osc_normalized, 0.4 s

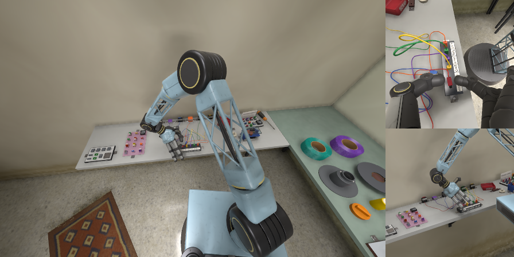R 504 313 72, 1 -63 -78, -100 -1 -1, 18, tips 0 -22 158, 30 125 157, 0 19 160, -30 121 160. Camera 16 208 832, 64 4 -77, 6 -100 0

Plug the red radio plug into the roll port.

[-0.009, -0.021, -0.044, 0.404, 0.076, 0.176, 0.76, 0.000, 0.000, 0.000, 0.000, 0.000, 0.000, 0.000, 0.000, 0.000, 0.000, 0.000, 0.000]
